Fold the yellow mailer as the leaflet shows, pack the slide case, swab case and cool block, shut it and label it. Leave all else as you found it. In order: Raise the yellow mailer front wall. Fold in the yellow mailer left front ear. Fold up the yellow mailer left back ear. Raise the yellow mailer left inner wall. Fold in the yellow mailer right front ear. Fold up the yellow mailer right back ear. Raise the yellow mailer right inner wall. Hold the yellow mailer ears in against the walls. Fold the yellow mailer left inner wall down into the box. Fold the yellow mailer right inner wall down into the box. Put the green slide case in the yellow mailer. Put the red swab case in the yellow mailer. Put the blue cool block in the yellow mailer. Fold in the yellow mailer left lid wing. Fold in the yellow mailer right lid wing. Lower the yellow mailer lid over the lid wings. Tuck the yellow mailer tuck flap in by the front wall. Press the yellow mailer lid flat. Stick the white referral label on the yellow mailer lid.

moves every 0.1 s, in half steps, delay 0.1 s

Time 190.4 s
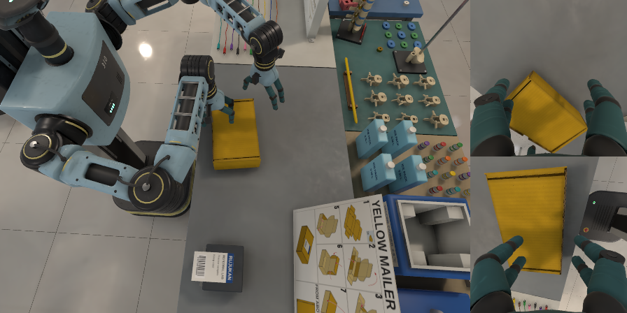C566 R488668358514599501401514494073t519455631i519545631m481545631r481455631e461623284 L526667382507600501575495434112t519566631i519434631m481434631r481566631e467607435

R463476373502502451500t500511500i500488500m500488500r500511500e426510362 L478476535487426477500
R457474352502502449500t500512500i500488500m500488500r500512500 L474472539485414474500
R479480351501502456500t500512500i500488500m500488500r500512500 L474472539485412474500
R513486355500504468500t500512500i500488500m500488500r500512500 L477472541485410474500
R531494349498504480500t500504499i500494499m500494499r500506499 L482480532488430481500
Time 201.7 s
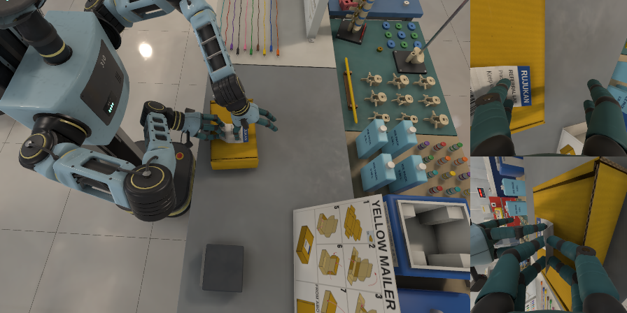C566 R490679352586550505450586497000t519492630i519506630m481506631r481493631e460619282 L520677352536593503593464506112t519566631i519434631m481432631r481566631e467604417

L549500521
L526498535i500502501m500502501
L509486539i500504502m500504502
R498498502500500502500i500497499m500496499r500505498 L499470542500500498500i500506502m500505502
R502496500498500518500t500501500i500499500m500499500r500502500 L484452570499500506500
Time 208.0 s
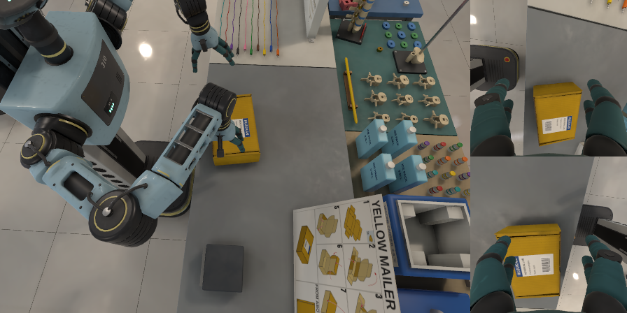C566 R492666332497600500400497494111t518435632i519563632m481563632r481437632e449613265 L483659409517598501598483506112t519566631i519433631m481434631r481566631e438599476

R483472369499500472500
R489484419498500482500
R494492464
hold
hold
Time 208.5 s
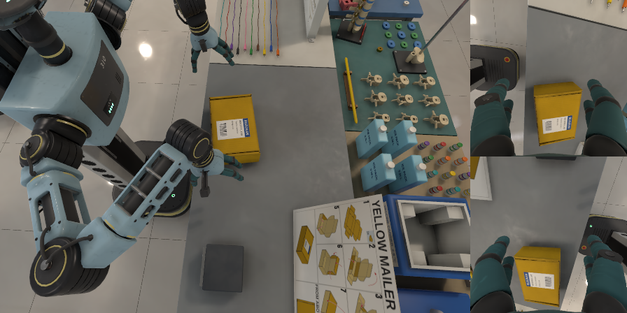C566 R489659306517599501402517494112t518434631i519566631m481566631r481434631e430616248 L483659409517598501598483506112t519566631i519433631m481434631r481566631e438599476

hold
hold
hold
hold
hold
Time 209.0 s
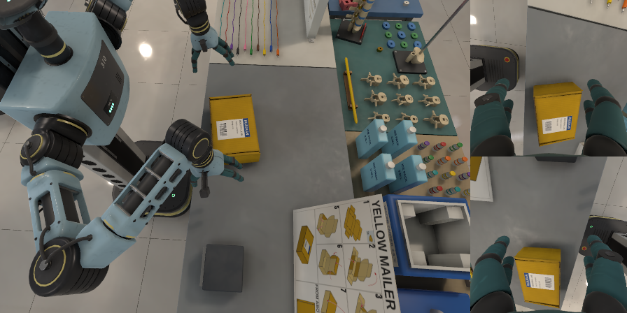C566 R490659305517598501402517494112t518434631i519566631m481566631r481434631e430616248 L483659409517598501598483506112t519566631i519433631m481434631r481566631e438599476

hold
hold
hold
hold
hold
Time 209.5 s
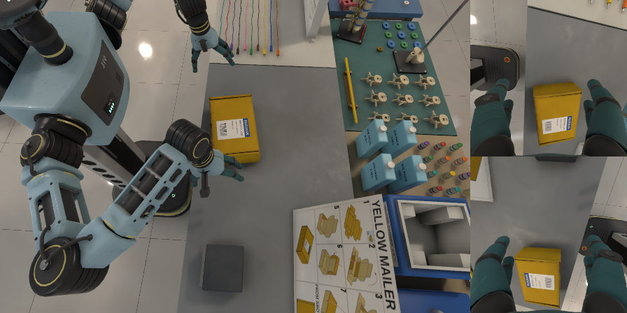C566 R490659305517599501402517494112t518434631i519566631m481566631r481434631e430616248 L483659409517598501598483506112t519566631i519433631m481434631r481566631e438599476

done
